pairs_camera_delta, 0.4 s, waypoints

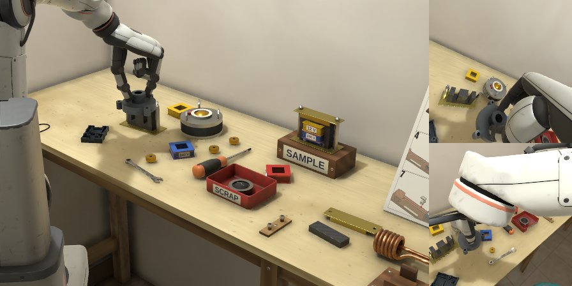R -186 -126 1756, 0 90 44, 87 -21 44, 16, tips 21 40 177, 21 91 178, 10 64 89, -14 61 79, -31 60 72. Base. Camera 799, 1 -90 -43

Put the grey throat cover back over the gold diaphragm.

position x=+91 y=-30 z=+32 rotation rx=+0.3 ry=-22.8 rz=-11.2 grip=-15 thumb thumb_x=+1 thumb_y=+16 thumb_z=-4 index index_x=+2 index_y=-16 index_z=-5 middle middle_x=+0 middle_y=+0 middle_z=+0 ring ring_x=+0 ring_y=+0 ring_z=+0 little little_x=+1 little_y=+0 little_z=+0 | base forward=+0 left=+0 turn_left=+0.0
